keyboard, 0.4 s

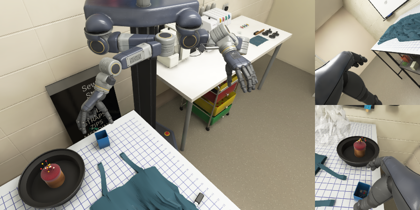R -229 658 538, 22 87 -45, -90 0 -44, 94, tips 15 -7 124, 24 101 125, 6 103 126, -10 40 66, -21 39 60. L 324 543 649, 23 87 -45, -21 49 85, 96, tips 15 12 123, 21 -106 124, 4 -106 125, -13 -107 122, -28 -104 102. Camera 777, 1 71 71, 100 -1 0

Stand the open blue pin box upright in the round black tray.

R> a2 f5 w7 x26 thumb 0 4 0 index 0 -6 0 middle 0 -8 0
